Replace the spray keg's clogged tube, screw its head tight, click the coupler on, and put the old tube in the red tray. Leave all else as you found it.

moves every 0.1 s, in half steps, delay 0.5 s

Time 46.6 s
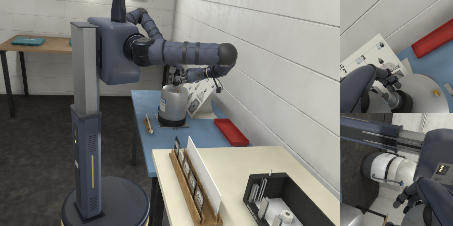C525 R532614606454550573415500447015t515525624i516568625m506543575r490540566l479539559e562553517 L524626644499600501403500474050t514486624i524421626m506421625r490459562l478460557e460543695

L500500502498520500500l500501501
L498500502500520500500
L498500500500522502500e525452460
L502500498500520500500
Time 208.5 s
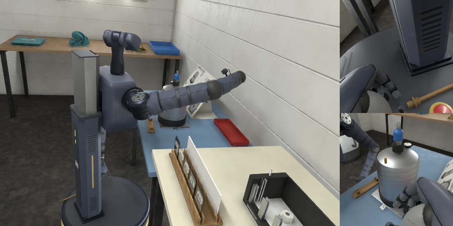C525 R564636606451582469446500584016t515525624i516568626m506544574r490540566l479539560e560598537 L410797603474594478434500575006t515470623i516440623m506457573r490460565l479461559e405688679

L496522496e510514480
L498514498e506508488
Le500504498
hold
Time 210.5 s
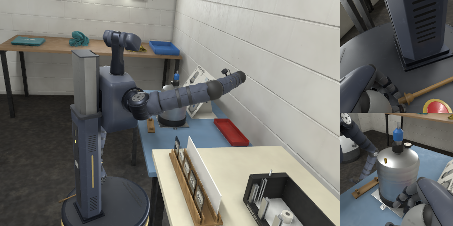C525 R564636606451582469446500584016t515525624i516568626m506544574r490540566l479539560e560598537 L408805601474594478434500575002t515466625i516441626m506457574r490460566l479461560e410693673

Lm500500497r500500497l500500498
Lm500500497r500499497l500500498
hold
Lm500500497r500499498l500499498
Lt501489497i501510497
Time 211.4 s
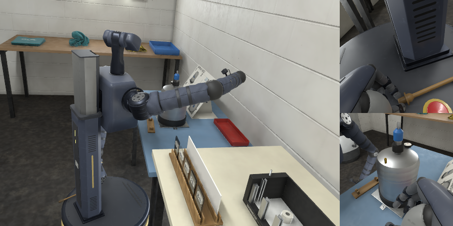C525 R564636606451582469446500584016t515525624i516568626m506544574r490540566l479539560e560598537 L407805601474594478434500575000t515464624i516443625m506456566r490459558l479460553e410693673

Lt500504500i500496500
Lt500504500m500500501r500500501
Lm500500502r500500502l501501502
Lt500502500i499499500m500500502l501502503
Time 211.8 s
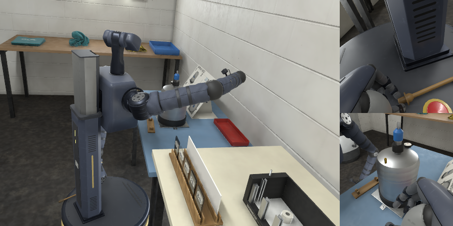C525 R564636606451582469446500584016t515525624i516568626m506544574r490540566l479539560e560598537 L407805601474594478434500575002t515465624i516441625m506456567r490460558l478460553e410693673

Li499499500m500500502r500500502
Lm500500502r500500502l500500502
Lm500500502l500500502
Lm500500502r500500502
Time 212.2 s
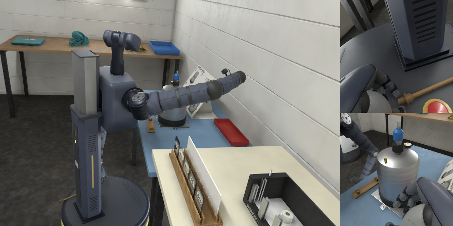C525 R564636606451582469446500584016t515525624i516568626m506544574r490540566l479539560e560598537 L407805601474594478434500575007t515469624i516437625m506456567r490459559l478460554e410693673

Lm500500502r500500502l500500502
Lm500500502
Lt500496500i500504500m500500503r500500503
L498500498t500495500i500505500
Lt500495500i501505500
Lt500496500i501506500
Lt500496500i501505500
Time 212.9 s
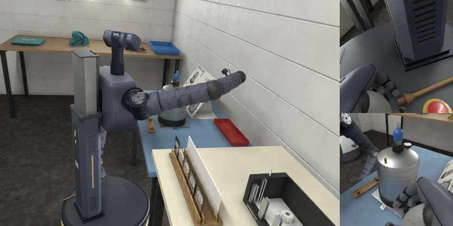C525 R564636606451582469446500584016t515525624i516568626m506544574r490540566l479539560e560598537 L407805601474594478434500575010t515471624i515435625m506456571r491460563l479462558e410693673

Lt500499499i500502499
Lt501493498i501506498m500500499r499500499
Lt501488496i502512496m500500497r500500497l501499498
Lt501485495i502514495r500500497
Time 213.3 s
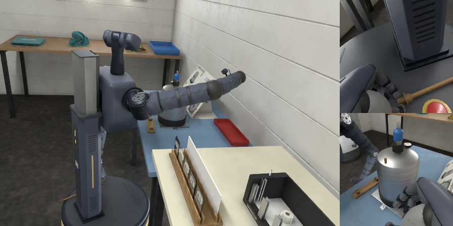C525 R564636606451582469446500584016t515525624i516568626m506544574r490540566l479539560e560598537 L407805601474594478434500575003t515466624i516440626m507456574r491460566l479461559e410693673

Lm500500497r500500497l501500497
Lt501485495i502515494m500500497r500500497l500500498
Lm500500497r500500497l500500498
Lm500500497r500500497l500500498
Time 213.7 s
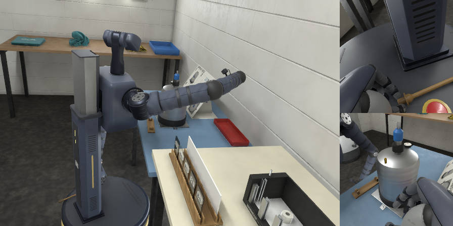C525 R564636606451582469446500584016t515525624i516568626m506544574r490540566l479539560e560598537 L407805601474594478434500575001t515466624i516442626m507456574r490460566l479461559e410693673

hold
Lm500500497r500500497l500499498
hold
Lm500500497r500499498l500499498
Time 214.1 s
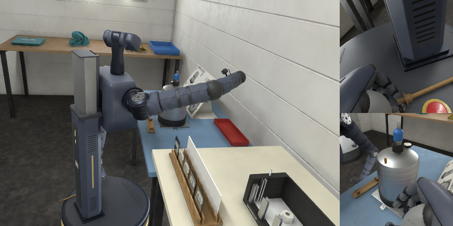C525 R564636606451582469446500584016t515525624i516568626m506544574r490540566l479539560e560598537 L407805601474594478434500575000t515464624i516443625m507456570r490460562l479461556e410693673

L500494498502500498500
L500490498504500494500m500499498r499499499l500499499
L498488500506500492500
L500486498508498492500
L500482496508498490500t502485495m500500499r500499499l500499499
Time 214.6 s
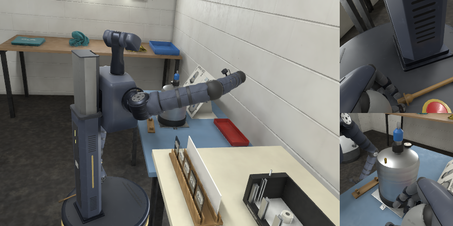C525 R564636606451582469446500584016t515525624i516568626m506544574r490540566l479539560e560598537 L407805601474594478434500575000t515465624i516443625m507456566r490460558l479460553e410693673

L500476500510500488500
L502474500510500488500
L502472502510500488500
L504470504512500486500
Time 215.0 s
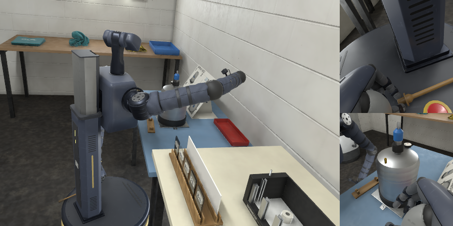C525 R564636606451582469446500584016t515525624i516568626m506544574r490540566l479539560e560598537 L407803601479596481434500575000t515465624i516443625m507455564r490459557l478459552e404692673

L502466506516500484500
L502460506518500482500
L500454504520500480500
L500450500522498478500
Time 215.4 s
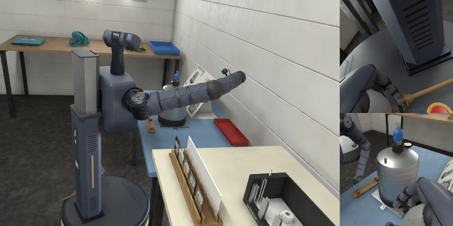C525 R564636606451582469446500584016t515525624i516568626m506544574r490540566l479539560e560598537 L408798600487598487433501575000t515465624i516443625m507455563r490458556l478458551e385687670

L496448498522498478500
L494448496522500478500
L494448492522500478500
L492452490520500478500
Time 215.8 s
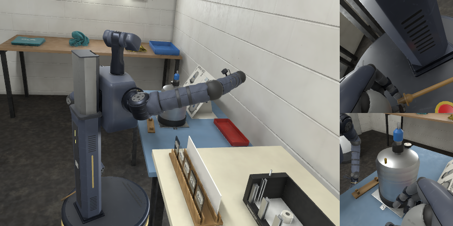C525 R564636606451582469446500584016t515525624i516568626m506544574r490540566l479539560e560598537 L408791601497600497434500575000t515465624i516443625m507455563r490458556l478458551e363679657

L488456488520500478500
L486456484520500476500
L484458482520500476500e484466482
L482462482522500478500e492480504
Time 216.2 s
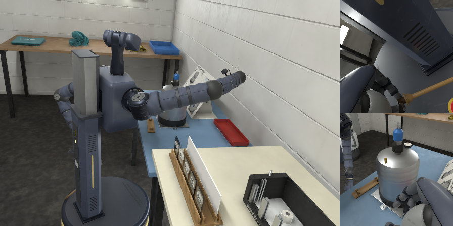C525 R564636606451582469446500584016t515525624i516568626m506544574r490540566l479539560e560598537 L408778602516598514434500575000t515465624i516443625m507455563r490458556l478458551e349668643

L478466482522498478500e496488510
L476466480520498478500e498494506
L482462482520500478500e498494504
L486460486522500480500e500498502
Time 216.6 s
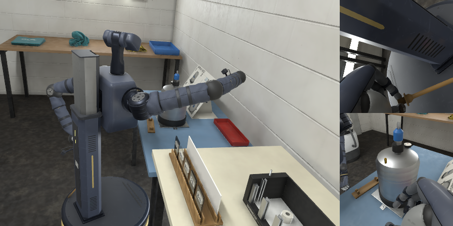C525 R564636606451582469446500584016t515525624i516568626m506544574r490540566l479539560e560598537 L406767599533590528434501575000t515465624i516443625m507455563r490458556l478458551e342658634

L490452492522500478500e500496508
L498444498522500476500e500496512
L500448500518500480500e498494510
L502458502514500486500e498494510
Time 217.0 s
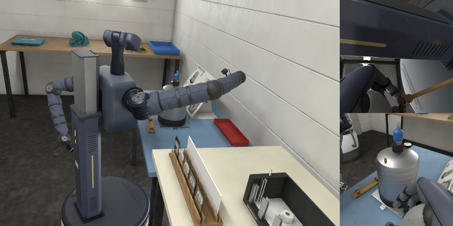C525 R564636606451582469446500584016t515525624i516568626m506544574r490540566l479539560e560598537 L402759596547578541434501575000t515465624i516443625m507455563r490458556l478458551e341654635

L502476502508500492500e500498508
L502492500
hold
hold
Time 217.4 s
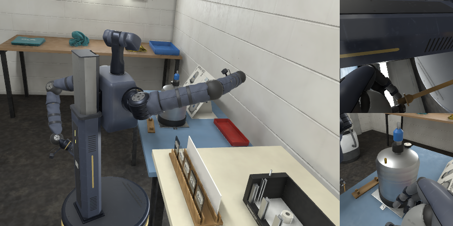C525 R564636606451582469446500584016t515525624i516568626m506544574r490540566l479539560e560598537 L400748595558564551434500575000t515465624i516443625m507455563r490458556l478458551e341653637

hold
R500498500 L500498500
R500490500e500492498 L500490500e500492500
R500480500e500482498 L500482500e500482500
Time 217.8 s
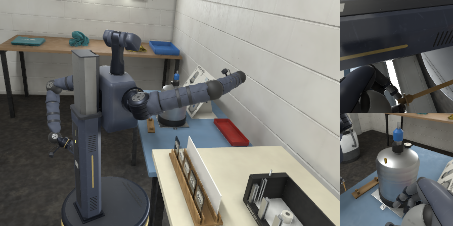C525 R564636606451582469446500584016t515525624i516568626m506544574r490540566l479539560e560598537 L401742595562556555434500575000t515465624i516443625m507455563r490458556l478458551e340653638

R500474498e500474498 L500474500e500474500
R500468498e500466498 L500468500e500468500
R500460500e500460498 L500460500e500460500
R500454500e500456500 L500454500e500456500
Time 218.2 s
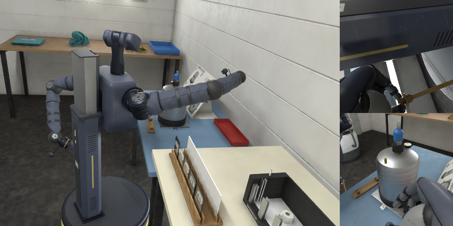C525 R564636606451582469446500584016t515525624i516568626m506544574r490540566l479539560e560598537 L401742595562556555434500575000t515465624i516443625m507455563r490458556l478458551e340653638

R500450500e498454500 L500448500e498452502
R500452500e498456500 L500450500e498454502
R498458500e500460500 L500458500e500458500
R498460500e500460500 L500462500e500462498
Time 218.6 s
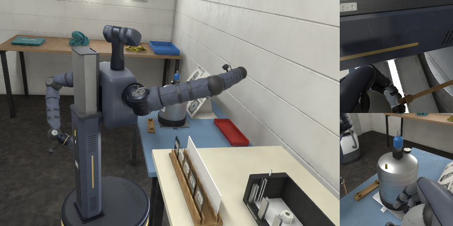C525 R564629606451582469446500584016t515525624i516568626m506544574r490540566l479539560e560593537 L401735595562556555434500575000t515465624i516443625m507455563r490458556l478458551e340647638

R500460500e500460500 L500460500e500462500
R500458500e500460500 L500458500e500460500
R500460500e500460500 L500460500e500460498
R500460500e500460500 L500460500e500460498
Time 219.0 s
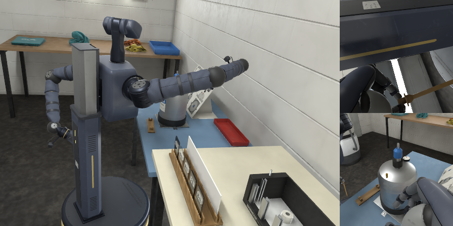C525 R564619606451582469447500584016t515525624i516568626m506544574r490540566l479539560e559583537 L401724595562556555434500575000t515465624i516443625m507455563r490458556l478458551e340637639

R500460500e500460500 L500462500e500462498
R500462500e500462500 L500462500e500462500
R500462500e500462500 L500462500e500464500
R500462500e500462500 L500462500e500462500
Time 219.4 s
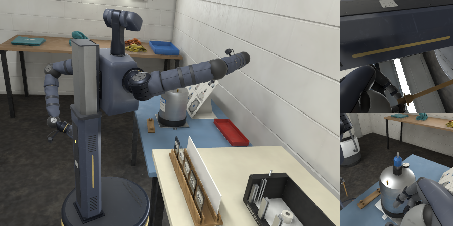C525 R564610606451582469446500584016t515525624i516568626m506544574r490540566l479539560e559574537 L401715595562556555434500575000t515465624i516443625m507455563r490458556l478458551e340628639

R500462500e500462500 L500462500e500462500
R500464500e500462500 L500462500e500462500
R500464500e500462500 L500462500e500464500
R500462500e500462500 L500464500e500464500
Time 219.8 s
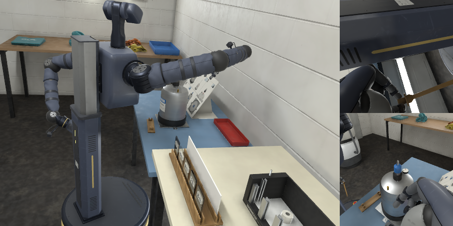C525 R564601606451582469446500584016t515525624i516568626m506544574r490540566l479539560e559565537 L401707595562556555434500575000t515465624i516443625m507455563r490458556l478458551e340619639

R500462500e500462500 L500464500e500464498
R500460500e500462500 L500460500e500460500
R500462500e500462498 L498460500e500462500
R500462500e500462498 L498460500e500462500
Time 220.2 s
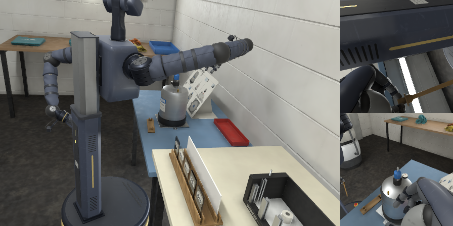C525 R564594606451582469446500584016t515525624i516568626m506544574r490540566l479539560e559556537 L401699595562556555434500575000t515465624i516443625m507455563r490458556l478458551e340610639

R500460500e500460500 L500460500e500462498
R500460500e500460500 L500462500e500462498
R500462500e500460500 L500464500e500462498
R500462500e500460498 L500462500e500462498
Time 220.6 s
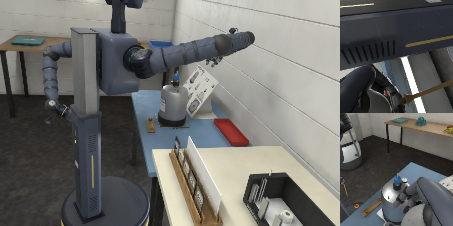C525 R564584606451582469446500584016t515525624i516568626m506544574r490540566l479539560e559548537 L401690595562556555434500575000t515465624i516443625m507455563r490458556l478458551e340602639

R500458500e500460498 L500458500e500460500
R500458500e500460500 L500456500e500458500
R500460500e500458500 L500458500e500460500
R500462500e500460500 L500462500e502462498
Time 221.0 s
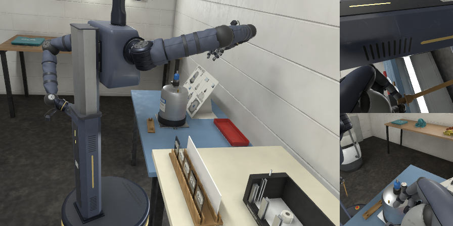C525 R564576606451582469446500584016t515525624i516568626m506544574r490540566l479539560e559539537 L401682595562556555434500575000t515465624i516443625m507455563r490458556l478458551e340593639

R500466500e502462498 L500468500e502466496
R500474500e502468498 L500474500e502472496
R500484500e500478498 L500482500e500482498
R500492500 L500490500
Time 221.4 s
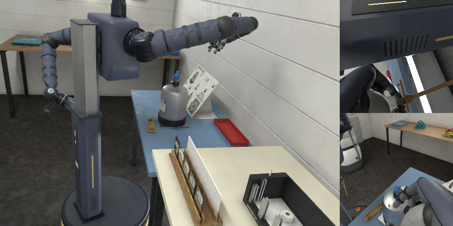C525 R564567606451582469447500584016t515525624i516568626m506544574r490540566l479539560e559530537 L401673595562556555434500575000t515465624i516443625m507455563r490458556l478458551e340584639

L500496500
hold
hold
Lt503485495i502514495r500499500
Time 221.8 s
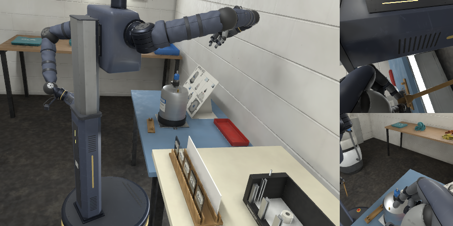C525 R564560606451582469446500584016t515525624i516568626m506544574r490540566l479539560e560522537 L401665595562556555434500575000t515465624i516443625m507455563r490458556l478458551e340576638

hold
Le504506508
Le510516522
L500500500e514524530
Le516526530
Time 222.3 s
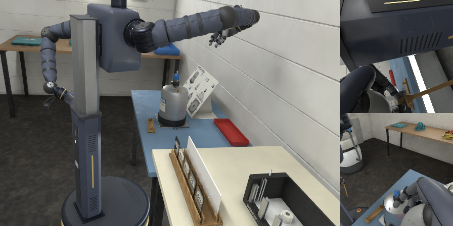C525 R564559606451582469446500584016t515525624i516568626m506544574r490540566l479539560e560521537 L401665595562556555434500575000t515465624i516443625m507455563r490458556l478458551e340575638

Le518526530
Le518526528
L496502510500502500500e516520530
L486506528500504500500e513504536
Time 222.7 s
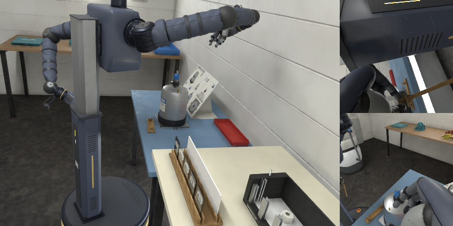C525 R564559606451582469446500584016t515525624i516568626m506544574r490540566l479539560e560521537 L401665595562556555434500575000t516464624i516443626m507455563r490457556l478458551e342577640

L475510552500506498500e515494550
L465516577502508498500e519490562
L459522593502512498500
L458522597502512498500
